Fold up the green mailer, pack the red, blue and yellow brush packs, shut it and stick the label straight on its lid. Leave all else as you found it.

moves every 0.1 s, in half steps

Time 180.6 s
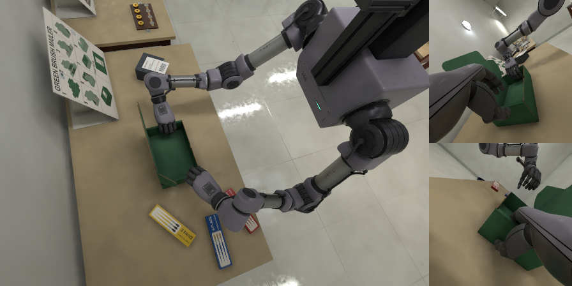C565 R483729367509598481543479412007t517543620i522565625m505564625r488563621l468563609e543674406 L515701302469588536557547433039t515480624i523427625m505426625r487426621l466426609e617693285

R504476496500502498500t500498501i500502500m500503500r500503500l499503500
R506454492500506498500t499489502i501507500m500506500r499507500l499507500
R506434494496510498500t499482503i501509500m500507500r499507500l499507500
R506426498490516494500t499485503i500505500
R506416506484522492500t499491502i500501500r500502500
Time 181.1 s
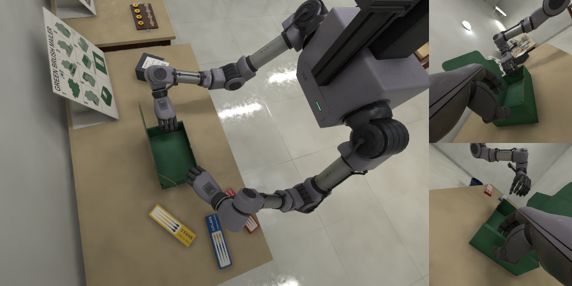C565 R484716365510597477536475410031t516526623i523573625m505571625r487570621l467571609e547678408 L515701302469588536557547433039t515480624i523427625m505426625r487426621l466426609e617693285

R506418508482524492500i500498500l500501500
R504446506486514494500t500498500r500501500
Rt500499500
hold
R500500500
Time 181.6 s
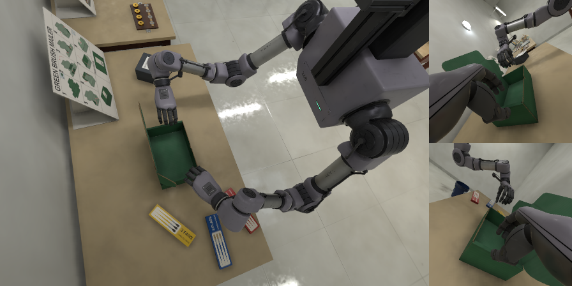C565 R485704366510594467526466410034t515523624i523571625m505572625r487572621l467572609e549680414 L515701302469588536557547433039t515480624i523427625m505426625r487426621l466426609e617693285

L504502500500498498500t500502500i500498500m500498500r500498500l500498500
L518506492500484494500t500505500i501494500m500495500r500495500l499495500
L534510483498470490500t500508500i501491500m500492500r499492500l498492500
L546514479498464486500t500510500i501490500m500490500r499490500l498490500
L546516481500464486500t500511500i501490500m500489500r499489500l498490500
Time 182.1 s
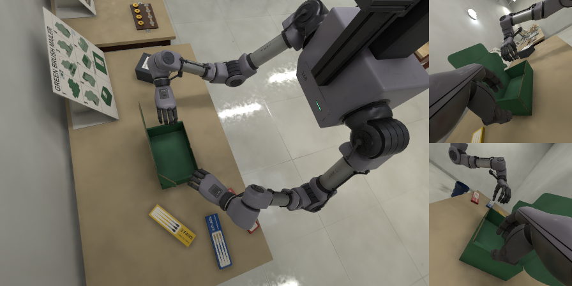C565 R485704366510594467526466410034t515522624i523571625m505572625r487572621l467572609e549680414 L521703299470590530571542443055t515488624i524418625m505418625r486417622l464417609e626694286

R498500500500502500500 L542514479500462486500t500509500i501492500m500492500
L542514479498464488500
L544514479498464488500l500499500
L542516481498464486500
L542516479498462486500
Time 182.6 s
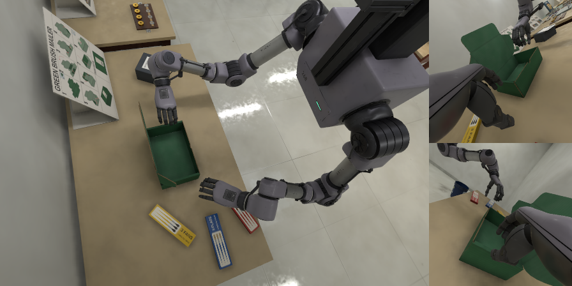C565 R485704366510594467525466409034t515522624i523571625m505572625r487572621l467572609e549681415 L532707293472594519590532470072t515497624i524410625m505410625r485410622l463411609e641694293

L542516481498462486500
L542514479498464486500
L542514479498464486500
L542514479498464486500
L542516481498464486500
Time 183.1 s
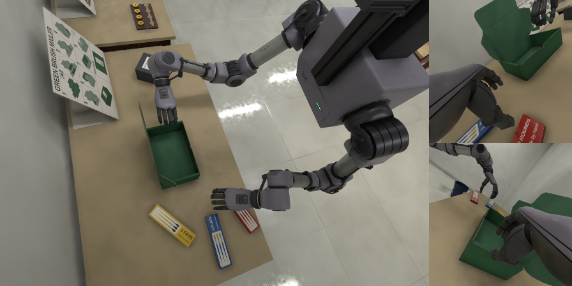C565 R485704366510594467525466409034t515522624i523571625m505572625r487572621l467572609e549681415 L543711287479597510598521502072t515497624i524410625m505410625r485410622l463411609e650693306

L542516479498464484500
L540516479498464484500
L540514477498464486500
L542516479498464486500
L542516479498464486500
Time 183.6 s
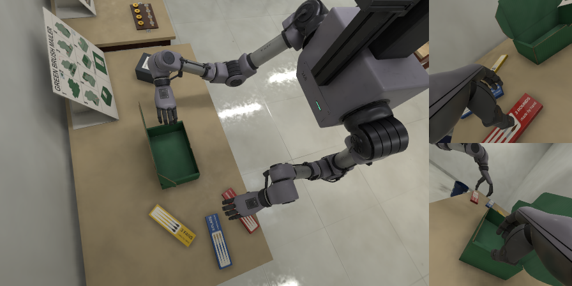C565 R485704366510594467525466409034t515522624i523571625m505572625r487572621l467572609e549681415 L555715281489599503594509534072t515497624i524410625m505410625r485410622l463411609e654692318

L540516479498462484500
L540516479498464484500
L538514479498466486500
L524510488498478492500
L510504496
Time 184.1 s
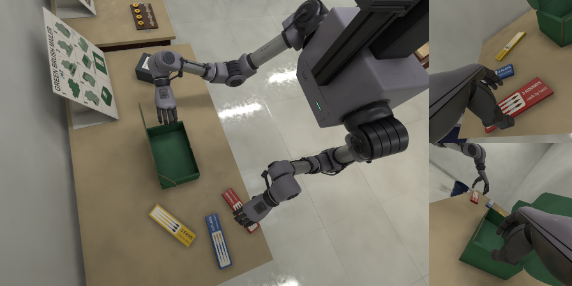C565 R485704366510594467525466409034t515522624i523571625m505572625r487572621l467572609e549681415 L565718276499600500580500560072t515497624i524410625m505410625r485410622l463411609e655691324

L500502500500500498500
hold
hold
L496528504
L492556508
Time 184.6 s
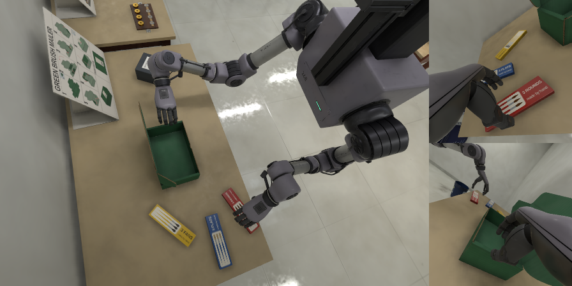C565 R485704366510594467525466409034t515522624i523571625m505572625r487572621l467572609e549681415 L564720276500600500580500560072t515497624i524410625m505410625r485410622l463411609e655691325

L494564508
L498550504
L502528500
hold
L500500500
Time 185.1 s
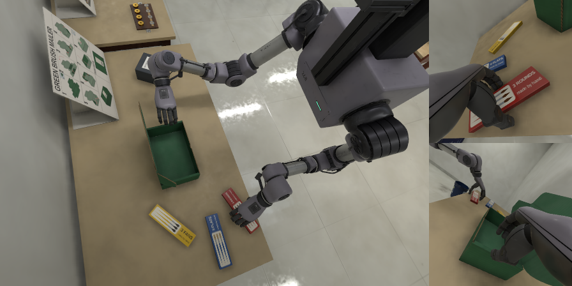C565 R485704366510594467525466409034t515522624i523571625m505572625r487572621l467572609e549681415 L564731277501600500580499560072t515497624i524410625m505410625r485410622l463411609e656690326

Lt500498500i500502500m500502500r500502500l500501500
Lt500495500i499506500m500505500r501506500l501505500
Lt500491500i499509500m500508500r501509500l501507500
Lt500490500i499510500m500510500r501510500l501507499
Lt500489500i499510500m500511500r501510500l501506499
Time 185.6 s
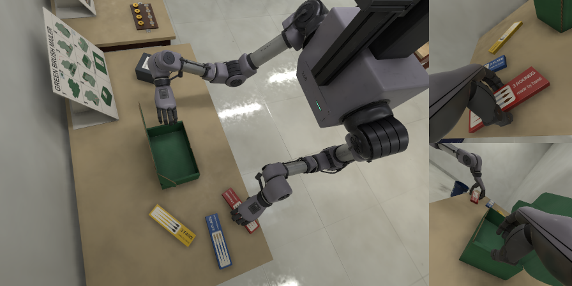C565 R485704366510594467525466409034t515522624i523571625m505572625r487572621l467572609e549681415 L564731277500600500580500560055t515489624i524419625m505418625r486419622l465420610e656690326

Lt500490500i500505500m500507500r500505500l501506499
Lt500501500i500501500m500500499r500500501
Lt501493499i500503499m500501499r500501500l501503500
Lt501484498i499508499m500503499r500502499
Lt502478496i499511498m500505499r500504499
Lm500505499
Lt501478496i499513498m500508499l500502500
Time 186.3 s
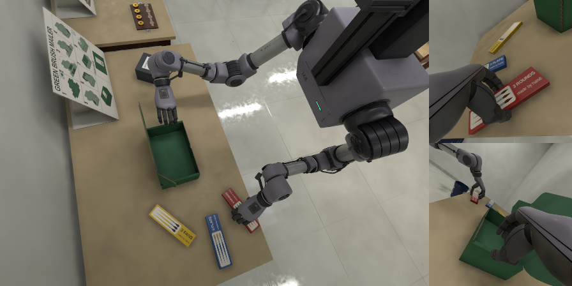C565 R485704366510594467525466409034t515522624i523571625m505572625r487572621l467572609e549681415 L564731277500600500580500560046t515484624i523423625m505422625r487423622l466427610e656690326

L500496500t501479496
L500480500
L498462500l500501500
L498454500
L500456500
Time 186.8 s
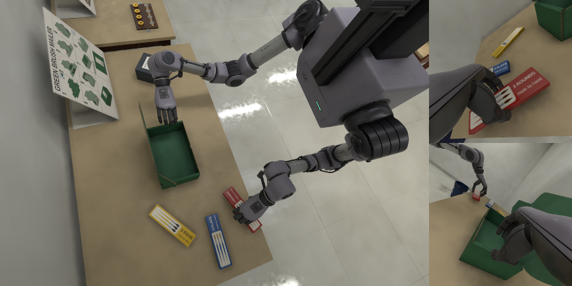C565 R485704366510594467525466409034t515522624i523571625m505572625r487572621l467572609e549681415 L563723277500600500580500560046t515484624i523423625m505423625r487423622l467429610e654691327

L502472500
hold
hold
hold
R500470500
R500446500
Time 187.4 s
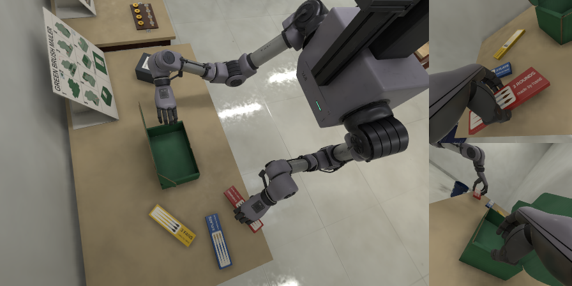C565 R485702366510594467525466409034t515522624i523571625m505572625r487572621l467572609e549680415 L564721277500600500580500560046t515484624i523423625m505423625r487423622l467429610e653691327

R498458500
R500484500
hold
hold
hold
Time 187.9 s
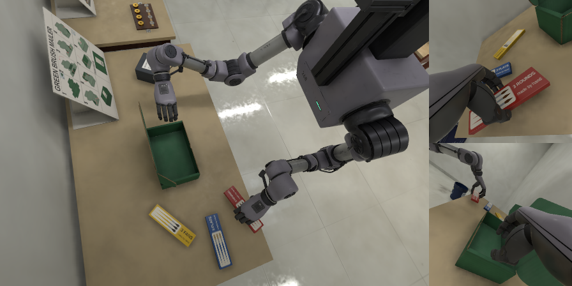C565 R485697366510594467525466409034t515522624i523571625m505572625r487572621l467572609e548680415 L564721277500600500580500560046t515484624i523423625m505423625r487423622l467429610e653691327

B501494501
B503484502
B505472503
B507461504
B509451506
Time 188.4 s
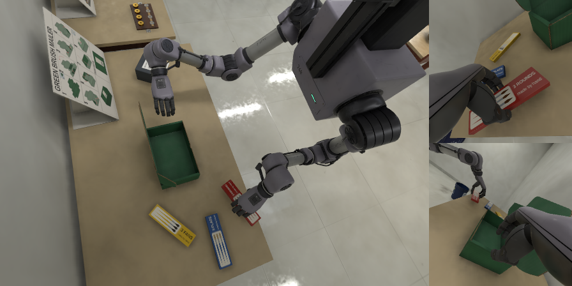C565 R481697374510594467525466410034t515522624i523571625m505572625r487572621l467572609e543680424 L560721286500600500579500561046t515484624i523423625m505423625r487423622l467429610e650691336

R498500502 B510443507
B511438507
B512434507
B512433508
L500500498498500500500 B512433508
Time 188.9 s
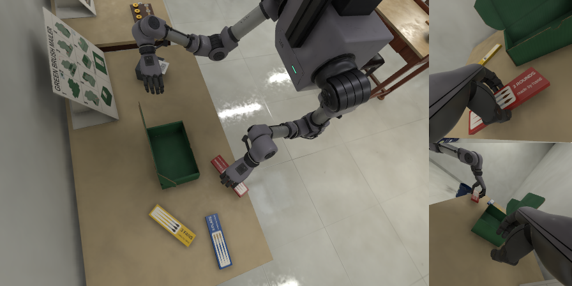C565 R467697401511594468528466410034t515522624i523571625m505572625r487572621l467572609e528680452 L549721315500600500578500563046t515484624i523423625m505423625r487423622l467429610e637691367

L500500500 B512436508
B511440507
B510448506
B508456505
B506467504
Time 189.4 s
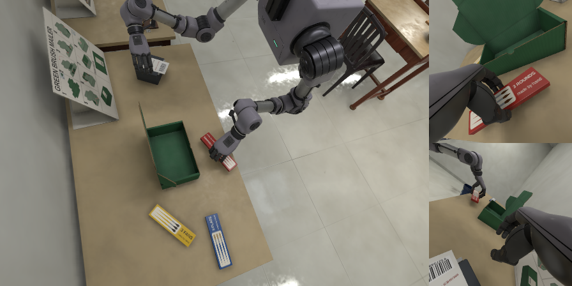C565 R454697425512594468530466411034t515522624i523571625m505572625r487572621l467572609e513680477 L537721341500600500576500565046t515484624i523423625m505423625r487423622l467429610e624691396

B504477503
B502488502
hold
hold
hold
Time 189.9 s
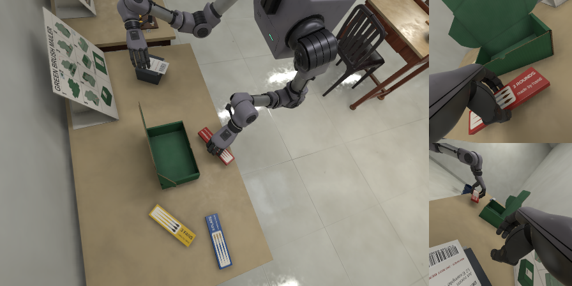C565 R451697429512594468531466411034t515522624i523571625m505572625r487572621l467572609e510680482 L536721345500600499576500565046t515484624i523423625m505423625r487423622l467429610e622691401

hold
hold
hold
hold
L472466493500508500500
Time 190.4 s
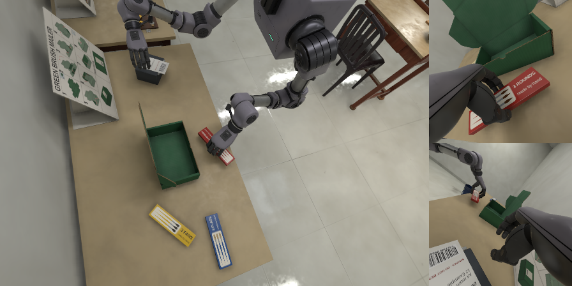C565 R451697429512594468531466411034t515522624i523571625m505572625r487572621l467572609e510680482 L535721346500600500576500565046t515484624i523423625m505423625r487423622l467429610e622691401

L444434487500518500500
L426424479500520500500
L430440481500518500500
L432454483500518500500
L428464483500518500500
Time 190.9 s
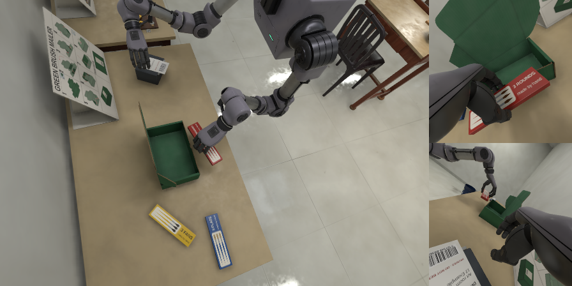C565 R451697429512594468531466411034t515522624i523571625m505572625r487572621l467572609e510680482 L519706342500600499585500552046t515484624i523423625m505423625r487423622l467429610e601697389

L420474480500518500500
L414484478502520500500
L412504476500524500500
L420520480500524502500
L450520489
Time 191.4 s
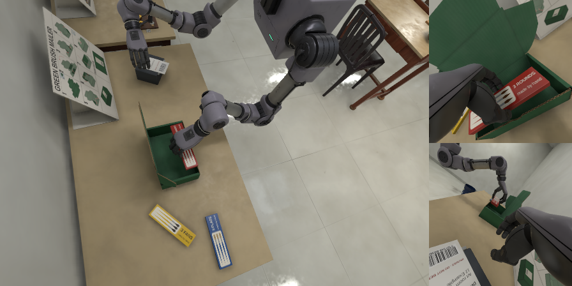C565 R451697429512594468531466411034t515522624i523571625m505572625r487572621l467572609e510680482 L497704336501600500594499535046t515484624i523423625m505423625r487423622l467429610e582696375

L482508496500504502500
hold
hold
L488530496
L474558493500502502500
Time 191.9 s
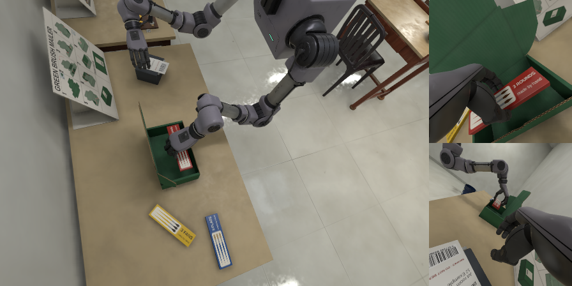C565 R451697429512594468531466411034t515522624i523571625m505572625r487572621l467572609e510680482 L494707335500600500594500533046t515484624i523423625m505423625r487423622l467429610e581695375

L472572493
L476570492
L486568496
L494568498
L500554500
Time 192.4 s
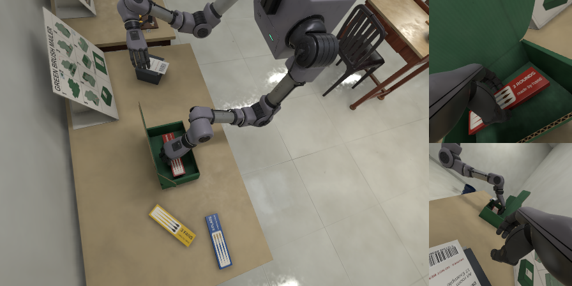C565 R451697429512594468531466411034t515522624i523571625m505572625r487572621l467572609e510680482 L488725334500600500595500532046t515484624i523423625m505423625r487423622l467429610e582696375

L500536500
L498518500
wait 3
Lt500483497i500509499m500505499r500502500
Lt500494500i500503500m500502500r500501500
Lt500501500i500499500m500499500r500499500
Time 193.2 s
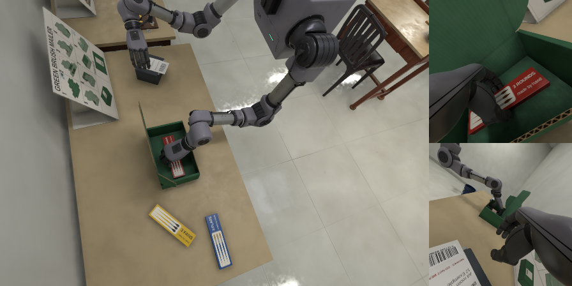C565 R451697429512594468531466411034t515522624i523571625m505572625r487572621l467572609e510680482 L488730334499600500595501532049t514486625i523422625m505422625r487423622l467429610e583696376

Ll500499500
Li500499500m500499500r500499500l500498500
Lt501500500m500499500r500499500
Lt500502500i500497500m500497500r500497500l499496500
Lt500506500i501494500m500494500r499494500l498492500
Lt500505500m500495500l498490500
Lt500502500i500497500l499494500
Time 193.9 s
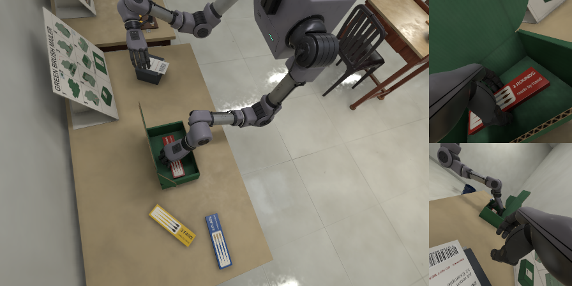C565 R451697429512594468531466411034t515522624i523571625m505572625r487572621l467572609e510680482 L488730334499600500595501532061t515492624i524416625m505416625r486416622l465418610e583696376

L500494500l499496500
L500466500500498498500
L502436500
L510420504
L520422508
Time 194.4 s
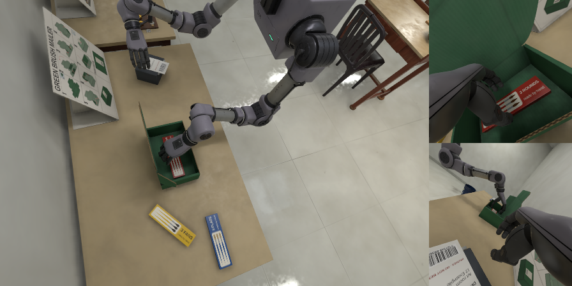C565 R451697429512594468531466411034t515522624i523571625m505572625r487572621l467572609e510680482 L490717334500600500594500533061t515491624i524416625m505416625r486416622l464415610e581696376

L528422509
L528430509
L518456506
hold
hold
L500500500
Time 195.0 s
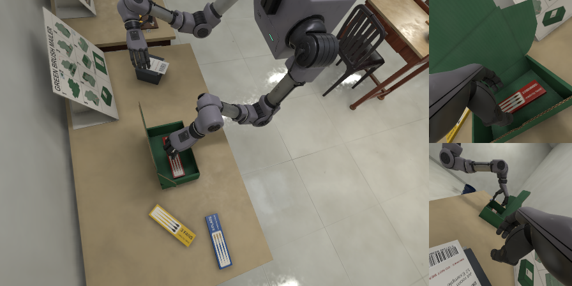C565 R451697429512594468531466411034t515522624i523571625m505572625r487572621l467572609e510680482 L494705336500600500594500533061t515491624i524416625m505416625r486416622l464415610e581695375

L504498496t500502500i500498500m500498500r500498500l500498500
L528496477t500505500i500495500m500495500r499494500l499495499
L555494457t500505500i500495500m500495500
L567494437
L563494423500502500500
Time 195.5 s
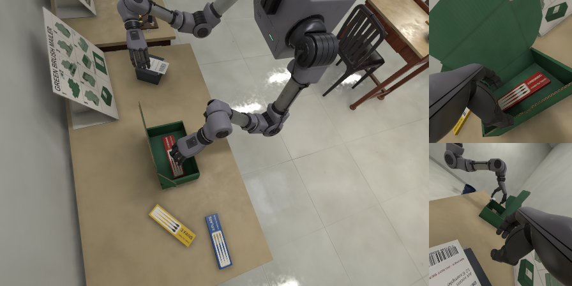C565 R451697429512594468531466411034t515522624i523571625m505572625r487572621l467572609e510680482 L503704328500600500594500533070t515496624i524411625m505411625r485410622l463411609e594694360

L548498419m500499500
L538500419502502500500
L531502423
L526504421
L522506420
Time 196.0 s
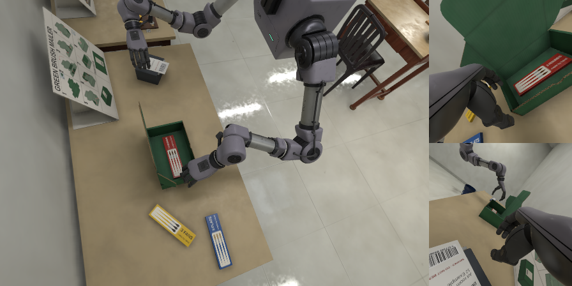C565 R451697429512594468531466411034t515522624i523571625m505572625r487572621l467572609e510680482 L513704307501600500595499531071t515496624i524410625m505410625r485410622l463410609e616671326

L520508418
L520510414
L522512408500502500500
L524514400
L526518393
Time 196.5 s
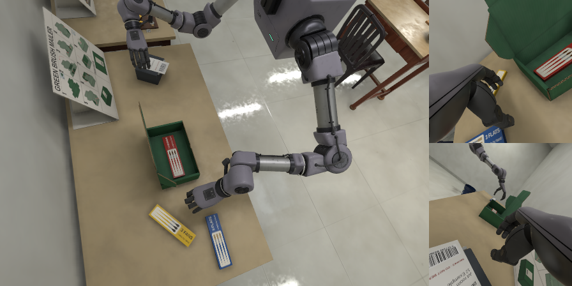C565 R451697429512594468531466411034t515522624i523571625m505572625r487572621l467572609e510680482 L519707284501600501595499530071t515496624i524410625m505410625r485410622l463410609e621649311

L532522393
L536524397
L546526401
L554528409498502500500
L568532419
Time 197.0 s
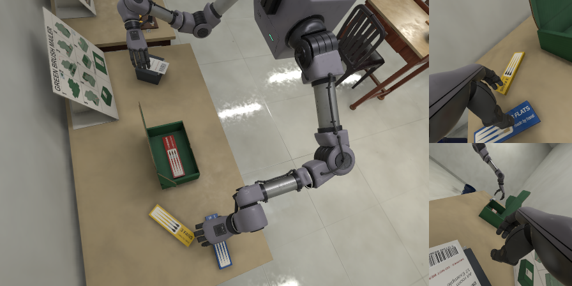C565 R451697429512594468531466411034t515522624i523571625m505572625r487572621l467572609e510680482 L530714257501600501596499530071t515496624i524410625m505410625r485410622l463410609e618645308

L575532433
L551520461
L518506486500500500500
hold
hold
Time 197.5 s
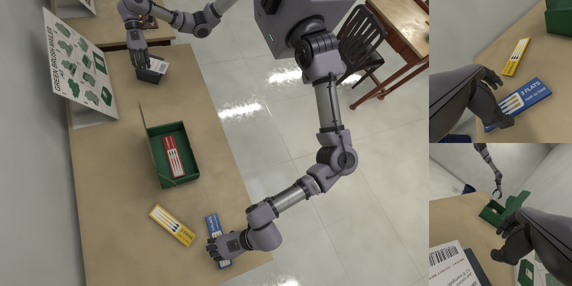C565 R451697429512594468531466411034t515522624i523571625m505572625r487572621l467572609e510680482 L540718248500600501596500529071t515496624i524410625m505410625r485410622l463410609e618643307

L496520504498504500500
L492540508498508500500
L490548510500508500500
L492542506
L496536502500502500500
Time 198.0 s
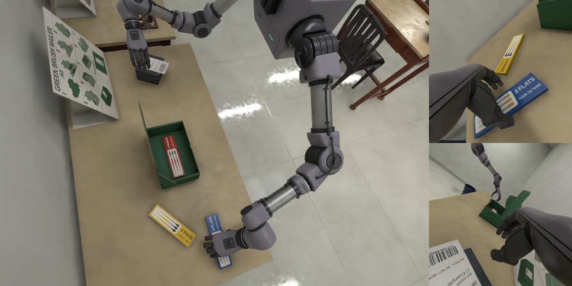C565 R451697429512594468531466411034t515522624i523571625m505572625r487572621l467572609e510680482 L538727249500600500597500525071t515496624i524410625m505410625r485410622l463410609e614653310

L498530500
L500518500
L500508500
hold
L500500500t500499500i500502500m500502500r500502500l501504501
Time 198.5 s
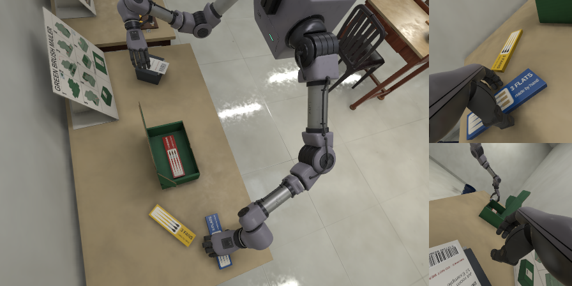C565 R451697429512594468531466411034t515522624i523571625m505572625r487572621l467572609e510680482 L538731249500600500597500524071t515496624i524410625m505410625r485410622l463410609e611657312

Lt500495500i500505500m500505500r500505500l502507501
Lt500492500i499508500m500508500r501508500l502510500
Lt500490500i499510500m500510500r501510500l502510500
Lt500489500i499511500m500511500r501510500l502509500
Lt500490500i500505500m500507500l501504500
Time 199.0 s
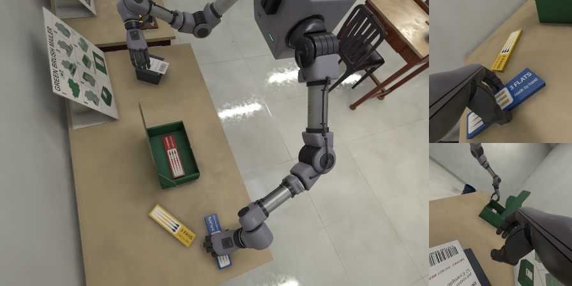C565 R451697429512594468531466411034t515522624i523571625m505572625r487572621l467572609e510680482 L538731249500600500597500524050t515486625i523421626m505422625r486421622l466424610e611657312

Lt500502500i500499500m500505500r500505500l501503500
Lt501494499i500504499m500501499r500504500
Lt501485498i499509499m500503499r500502500
Lt502476496i499512499m500504499r500502499
Lt501478496m500505499r500503499
Lt501477496i499513498m500508499l500502500
